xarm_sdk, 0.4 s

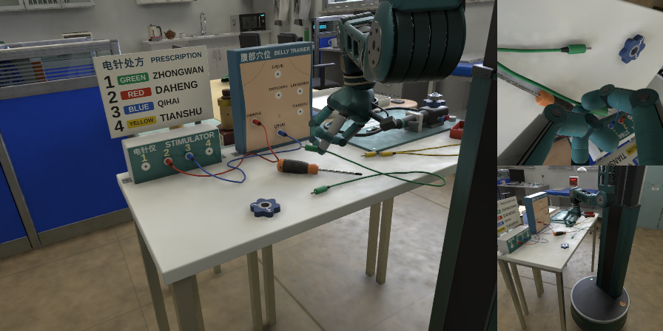R 158 -219 74, 54 11 -84, 82 18 55, 16, tips 0 30 106, 9 5 138, -8 5 137. Base. Camera 231 481 348, 11 -92 -39, -99 -8 -7
arm.set_servo_cartesian([157.8, -218.7, 73.7, 146.7, 0.1, 102.2])
arm.set_gripper_position(95)
arm.move_thumb(0.0, 29.8, 106.1)
arm.move_index(9.4, 5.4, 137.6)
arm.move_middle(-7.8, 4.5, 136.9)
base.move(0.0, 0.0, 0.0)

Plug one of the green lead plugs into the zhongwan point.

arm.set_servo_cartesian([154.6, -240.7, 94.5, 145.4, 0.0, 84.2])
arm.set_gripper_position(6)
arm.move_thumb(0.0, 29.7, 106.2)
arm.move_index(2.4, 0.4, 133.2)
arm.move_middle(1.2, -0.4, 129.9)
